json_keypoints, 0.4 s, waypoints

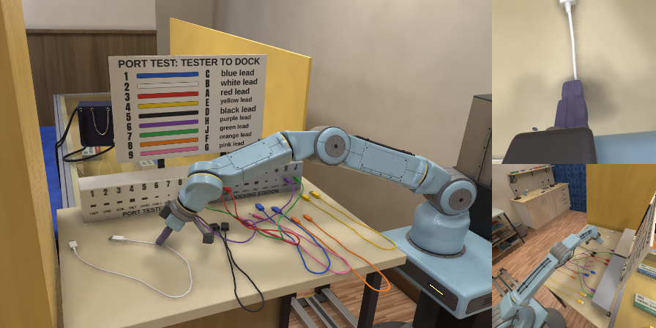R 851 -151 18, 52 -20 -83, -44 -90 -6, 0. Base. Camera 1055 758 599, -39 -84 -38, -91 41 5
{"arm": {"points": [788.5, -127.3, 117.6, 855.3, -141.9, 18.5, 846.5, -159.8, 17.3]}, "base": [0.0, 0.0, 0.000]}

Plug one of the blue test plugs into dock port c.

{"arm": {"points": [733.8, -105.4, 119.6, 791.1, -117.3, 14.4, 782.3, -135.3, 13.6]}}
